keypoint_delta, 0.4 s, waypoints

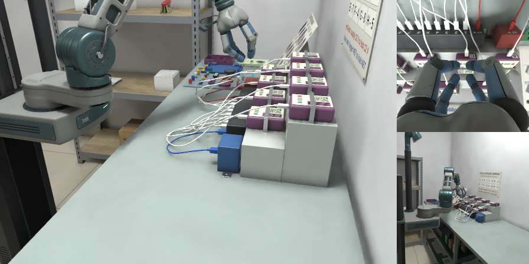R 152 267 1136, 41 91 -11, 79 -30 53, 26, tips 0 -22 158, 22 0 157, 0 23 157, -23 0 157. Base. Camera 1276, 0 44 90, 100 1 0

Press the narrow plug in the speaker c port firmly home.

R489554516503500503496502498t500500500i498500499m500498500r501500500 B500500500
